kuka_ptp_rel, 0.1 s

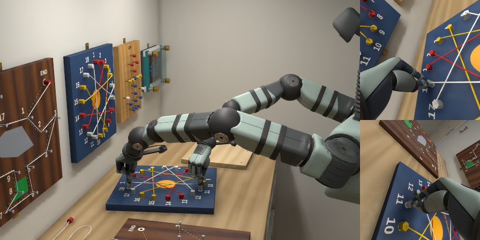R joints 117 -11 51 65 8 -39 -69, 496 186 874, 0 4 -100, -3 100 4, 0, tips 12 34 105, 14 43 106, 5 37 60, -8 34 53. L joints 116 27 27 53 12 -32 -52, 702 297 874, 5 -2 -100, -93 35 -5, 0, tips 12 -35 105, 14 -44 106, 6 -36 60, -8 -34 53. Torso joints 601. Base. Camera -256 1394 1482, 54 -79 -27, -83 -56 -1

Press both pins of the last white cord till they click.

R: PTP_REL {A1 -0.17, A2 0.00, A3 -0.09, A4 0.09, A5 -0.09, A6 0.25, A7 -0.08}
R: SET_thumb({thumb_x -0.1, thumb_y 1.2, thumb_z -0.6})
L: PTP_REL {A1 -0.39, A2 -0.07, A3 0.03, A4 -0.40, A5 -0.17, A6 -0.09, A7 0.01}
